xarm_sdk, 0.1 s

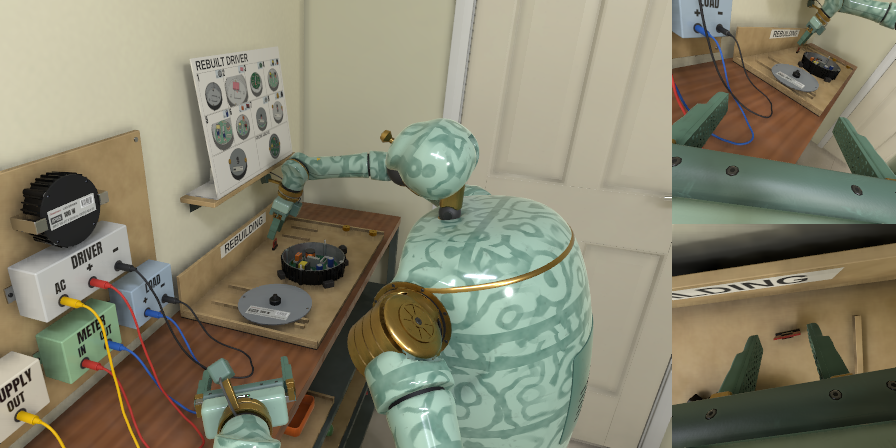R 720 -283 70, 33 10 -94, 31 -95 0, 48. L 329 301 147, 63 -75 -19, -75 -66 10, 110. Base. Camera -96 767 677, 46 -79 -40, -86 -51 3
right.set_servo_cartesian([720.0, -282.9, 70.0, 179.9, -20.1, 18.0])
right.set_gripper_position(369)
left.set_servo_cartesian([328.8, 300.8, 147.3, 151.1, -77.7, -20.5])
left.set_gripper_position(850)
base.move(0.0, 0.0, 0.0)

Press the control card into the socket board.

right.set_servo_cartesian([720.0, -282.6, 69.6, 179.7, -20.3, 18.0])
left.set_servo_cartesian([328.7, 300.9, 147.3, 151.3, -77.8, -20.6])
base.move(0.0, 0.1, 0.0)
